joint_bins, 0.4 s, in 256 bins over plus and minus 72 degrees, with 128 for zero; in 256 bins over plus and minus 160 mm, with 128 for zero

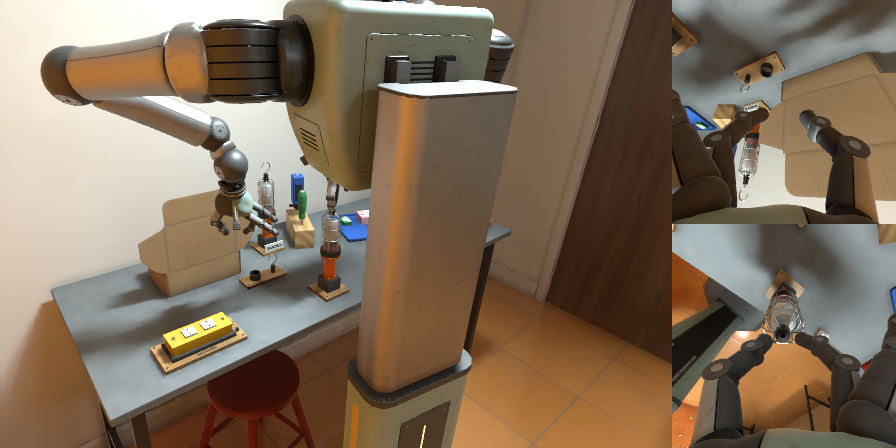R joints 104 24 -127 122 -56 -5 -138, 395 -114 1034, -1 1 -100, 78 -63 -1, 24, tips 0 -22 145, 23 102 129, 0 20 146, -23 103 129. L joints 83 42 -120 122 -44 -42 46, 459 143 977, 40 -13 -91, 33 94 0, 34, tips 0 27 145, 23 -103 129, 0 -25 147, -23 -102 129. Torso joints 927. Camera -589 459 1518, 77 -46 -43, -49 -87 5

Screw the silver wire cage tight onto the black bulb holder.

128 126 125 127 131 128 91 49 128 128 128 128 128 128 128 128 128 128 128 128 128 128 128 128 128 128 128 70 128 128 128 128 128 128 128 128 128 128 128 128 128
